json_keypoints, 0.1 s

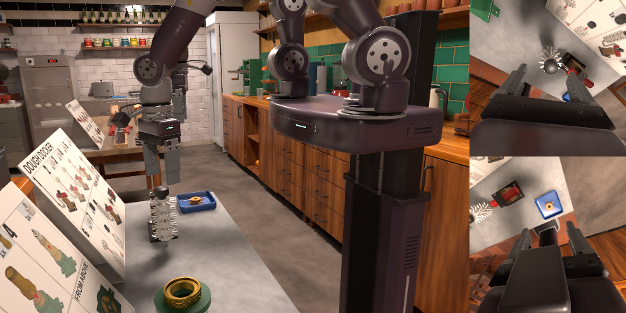R 383 -236 281, 0 1 -100, -25 -97 -1, 73. L 467 28 197, 0 0 -100, 41 -91 0, 80. Base. Camera 519 760 420, -28 -93 -26, -96 29 -3
{"right": {"points": [383.2, -236.7, 400.8, 394.2, -190.7, 281.1, 371.2, -281.0, 280.5]}, "left": {"points": [467.4, 28.5, 316.5, 487.4, -17.2, 196.5, 446.7, 74.1, 196.6]}, "base": [0.0, 0.0, 0.000]}

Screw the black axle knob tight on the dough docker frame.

{"right": {"points": [382.7, -236.5, 401.0, 393.8, -190.5, 281.3, 370.8, -280.8, 280.8]}, "left": {"points": [445.5, 53.0, 353.0, 470.1, 9.9, 232.8, 419.8, 96.2, 233.1]}, "base": [0.0, -0.1, 0.000]}
